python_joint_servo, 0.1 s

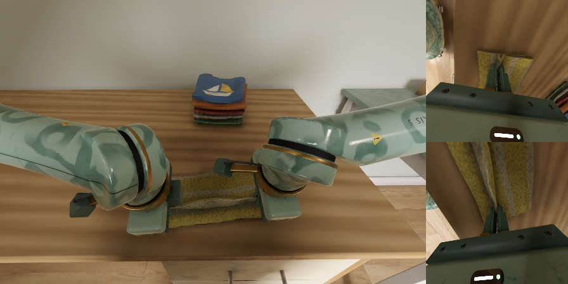R joints 126 32 -100 132 -130 100 -25, 473 -100 824, 31 -1 -95, 95 7 31, 4. L joints 122 32 -95 135 114 -107 51, 451 94 824, 30 0 -96, 95 7 29, 4. Torso joints 123. Base. Head 0 40. Camera 260 0 1160, 77 0 -64, 0 -100 0
right.servo_j([2.206, 0.564, -1.748, 2.298, -2.268, 1.748, -0.437])
right.gripper.move(0.004)
left.servo_j([2.127, 0.553, -1.656, 2.354, 1.998, -1.862, 0.898])
left.gripper.move(0.004)
torso.move(0.123)
base.move(0.000, 0.000, 0.000)
head.move(-0.001, 0.697)

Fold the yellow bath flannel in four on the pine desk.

right.servo_j([2.199, 0.568, -1.739, 2.277, -2.230, 1.747, -0.465])
right.gripper.move(0.030)
left.servo_j([2.125, 0.556, -1.648, 2.332, 2.034, -1.855, 0.868])
left.gripper.move(0.030)
